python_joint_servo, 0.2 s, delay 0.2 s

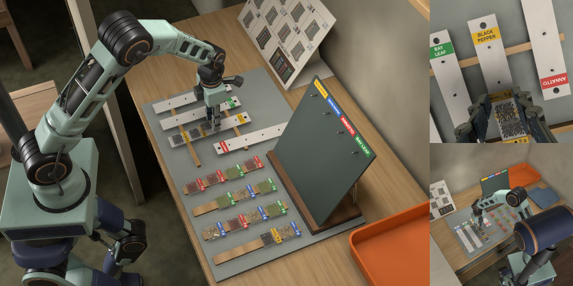R joints -22 40 17 101 -16 41 29, 444 290 65, 0 1 -100, 31 -95 -1, 36. Torso joints 383. Base. Camera 416 -723 1303, 2 60 -80, 100 -7 -3
arm.servo_j([-0.381, 0.691, 0.299, 1.763, -0.278, 0.722, 0.506])
arm.gripper.move(0.036)
torso.move(0.383)
base.move(0.000, 0.000, 0.000)

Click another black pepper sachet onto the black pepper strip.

arm.servo_j([-0.385, 0.741, 0.290, 1.690, -0.283, 0.753, 0.493])
arm.gripper.move(0.031)
